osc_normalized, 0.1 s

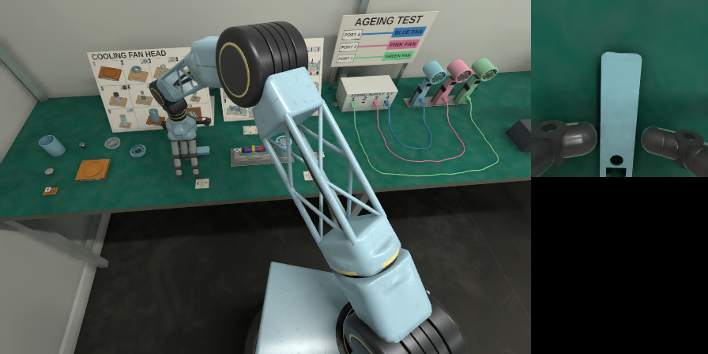R 585 616 21, -1 -1 -100, -97 -26 1, 36, tips 0 -31 158, 30 125 157, 0 28 160, -30 123 159. Camera 10 216 796, 54 10 -83, 18 -98 0

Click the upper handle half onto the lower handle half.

[0.002, 0.001, -0.003, -0.003, 0.002, 0.013, 0.52, 0.000, 0.000, 0.000, 0.000, 0.000, 0.000, 0.000, 0.000, 0.000, 0.000, 0.000, 0.000]
